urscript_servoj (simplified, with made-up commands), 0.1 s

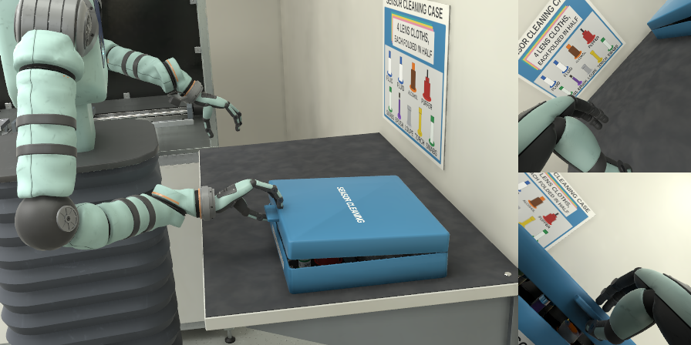R joints -12 31 -48 109 -67 -64 121, 350 -185 102, 77 -9 -63, 62 -6 78, 22, tips 13 22 104, 18 56 105, 4 56 105. L joints -9 68 -28 130 23 -55 74, 335 304 133, 18 -2 -98, -98 11 -18, 59, tips 12 -4 104, 18 -75 105, 3 -75 105. Torso joints 418. Base. Camera 119 -1289 591, 18 92 -34, 98 -21 -7
right: servoj([-0.2010, 0.5434, -0.8337, 1.9073, -1.1689, -1.1241, 2.1044])
right: rq_move(186)
right: set_thumb([0.013, 0.022, 0.104])
right: set_index([0.018, 0.056, 0.105])
right: set_middle([0.004, 0.056, 0.105])
left: servoj([-0.1500, 1.1813, -0.4924, 2.2772, 0.4046, -0.9557, 1.2858])
left: rq_move(69)
left: set_thumb([0.012, -0.004, 0.104])
left: set_index([0.018, -0.075, 0.105])
left: set_middle([0.003, -0.075, 0.105])
set_torso([0.418])
set_base([0.000, 0.000, 0.0000])

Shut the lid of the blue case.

right: servoj([-0.1965, 0.5410, -0.8349, 1.8883, -1.1912, -1.1270, 2.1325])
right: rq_move(233)
right: set_thumb([0.013, 0.027, 0.103])
left: rq_move(67)
left: set_index([0.018, -0.076, 0.105])
left: set_middle([0.003, -0.076, 0.106])
set_base([0.000, 0.000, 0.0002])
